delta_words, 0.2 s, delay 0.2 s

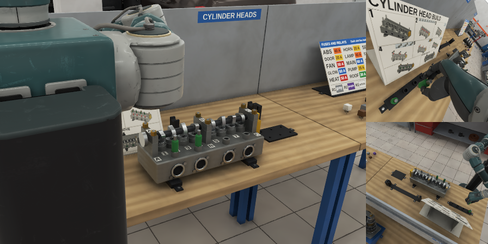R -335 449 942, -1 100 0, 59 0 81, 13, tips 15 32 124, 24 60 125, 6 60 125, -10 41 57, -22 41 51. Base. Camera 640, 1 42 91, 100 -3 0

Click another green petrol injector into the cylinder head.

R right 77 up 56 away 15 cw 5 close 13t501516495i499493498m500493497r500501499l500500500 B500500500
